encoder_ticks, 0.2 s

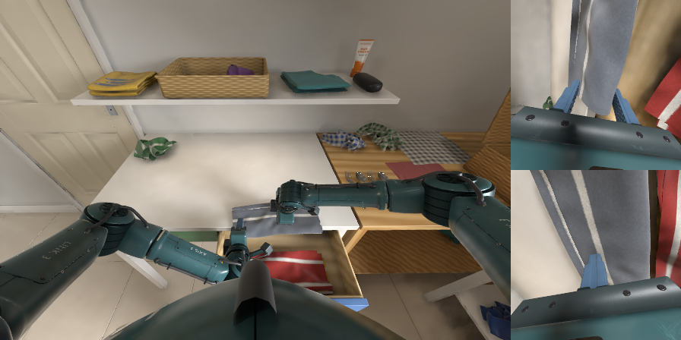R joints 70 28 -104 94 46 -63 -6, 491 -91 837, 37 2 -93, -93 3 -37, 0. L joints 57 17 -121 99 -11 -87 31, 436 51 814, 87 2 -50, -50 0 -87, 56. Torso joints 470. Base. Head 0 43. Camera 111 0 1403, 73 0 -68, 0 -100 0
2841,2363,869,3123,2571,1328,1975,0,2696,2238,676,3172,1927,1058,2398,56,470,0,0,2048,2048,2537

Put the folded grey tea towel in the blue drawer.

2837,2362,868,3116,2569,1334,1974,0,2694,2238,678,3184,1927,1040,2396,51,470,0,0,2048,2049,2535
